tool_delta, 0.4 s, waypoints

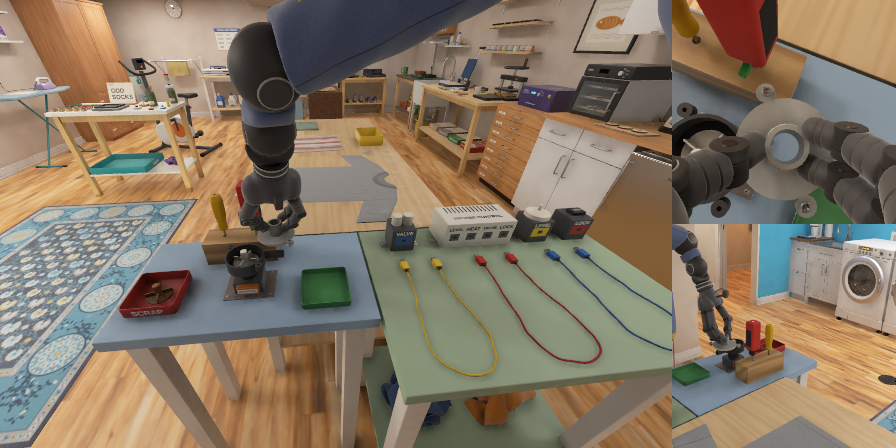R -144 340 514, -17 90 40, 91 -1 41, 22, tips 0 -23 176, 15 22 178, -15 21 178. Base. Camera 501, 0 56 83, 100 0 0

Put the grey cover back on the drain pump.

R495424481506499489485t500511496i500490497m500493498 B500500500
